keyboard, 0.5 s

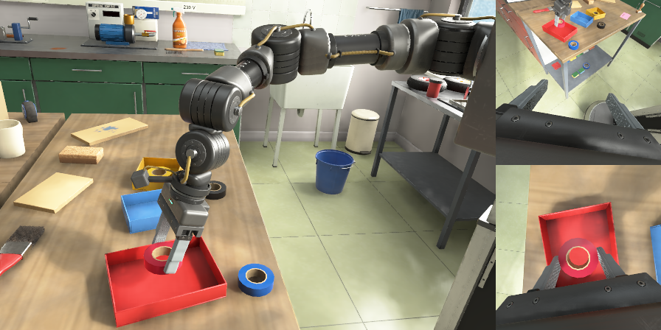R -119 465 548, -30 94 -16, -47 0 88, 67. L 414 282 340, -62 64 46, 65 8 76, 110. Camera 535, 3 45 89, 100 -7 0

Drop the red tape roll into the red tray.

R> a1 f37 x10
